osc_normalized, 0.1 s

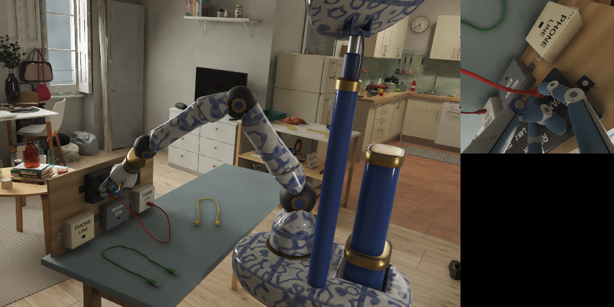R 665 159 183, 62 -2 -79, 79 11 61, 19, tips 0 28 102, 11 3 145, -13 1 146. Base. Camera -215 1099 710, 41 -87 -27, -89 -44 8

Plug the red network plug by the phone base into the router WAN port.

[0.009, -0.001, 0.001, 0.000, 0.000, 0.000, 0.93, 0.000, 0.000, 0.000, 0.000, 0.000, 0.000, 0.000, 0.000, 0.000, 0.000, 0.000, 0.000]
